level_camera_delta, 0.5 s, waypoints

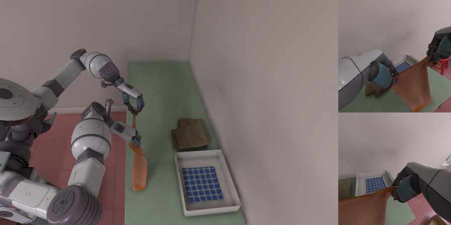R -121 881 715, 28 93 25, 84 -11 -53, 0, tips 22 51 151, 29 72 154, 6 69 153. L -142 856 902, 10 96 -27, -99 12 9, 0, tips 22 -53 151, 30 -72 155, 6 -69 154. Base. Camera 1371, 4 69 73, 100 -6 0

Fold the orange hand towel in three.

R523518521500500500501t502518493i500486495m500495498 L523518521500500500500t503483493i499517493m500507497 B500500500
